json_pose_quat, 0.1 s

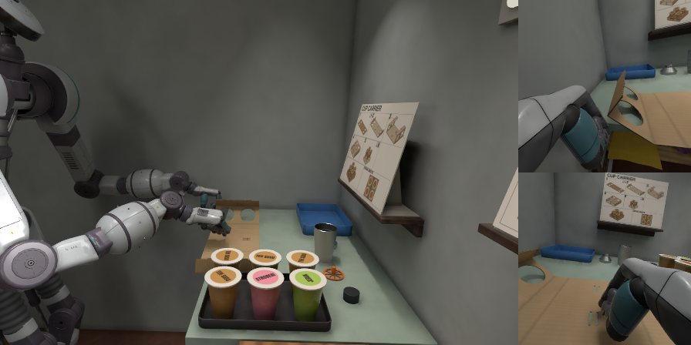R 692 115 835, 40 36 -84, 91 -29 31, 0, tips 30 55 100, 26 59 154, 8 54 93. L 648 399 817, 37 -30 -88, -89 -40 -24, 0, tips 30 -54 100, 26 -59 153, 8 -55 93. Base. Camera 764 -991 1335, 6 97 -22, 100 -6 2
{"right": {"position": [0.692, 0.115, 0.835], "rotation": [0.016, -0.754, -0.595, -0.278], "gripper": 0.000, "thumb": [0.030, 0.055, 0.100], "index": [0.026, 0.059, 0.154], "middle": [0.008, 0.054, 0.093]}, "left": {"position": [0.648, 0.399, 0.817], "rotation": [0.019, 0.800, -0.548, 0.245], "gripper": 0.000, "thumb": [0.030, -0.054, 0.100], "index": [0.026, -0.059, 0.153], "middle": [0.008, -0.055, 0.093]}, "base": [0.000, 0.000, 0.000]}

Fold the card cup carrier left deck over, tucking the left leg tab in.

{"right": {"position": [0.701, 0.090, 0.820], "rotation": [0.013, -0.757, -0.595, -0.269], "thumb": [0.030, 0.054, 0.100], "middle": [0.008, 0.054, 0.094]}, "left": {"position": [0.648, 0.399, 0.815], "rotation": [0.020, 0.800, -0.548, 0.244], "thumb": [0.030, -0.055, 0.100], "index": [0.026, -0.060, 0.153]}}
